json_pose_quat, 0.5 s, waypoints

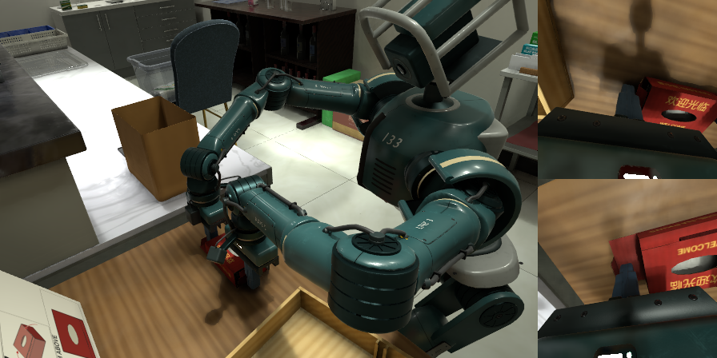R 505 51 13, 1 -1 -100, -57 82 -2, 0. L 407 188 21, 2 1 -100, 60 -80 0, 0. Base. Camera 354 718 600, 1 -84 -54, -100 2 -6
{"right": {"position": [0.505, 0.051, 0.013], "rotation": [0.002, -0.299, 0.954, -0.008], "gripper": 0.000}, "left": {"position": [0.407, 0.188, 0.021], "rotation": [0.002, -0.949, -0.314, -0.013], "gripper": 0.000}, "base": [0.000, 0.000, 0.000]}

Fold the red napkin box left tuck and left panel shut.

{"right": {"position": [0.505, 0.052, 0.007], "rotation": [-0.002, -0.300, 0.954, -0.009]}, "left": {"position": [0.410, 0.184, 0.035], "rotation": [-0.038, -0.948, -0.314, -0.023]}}
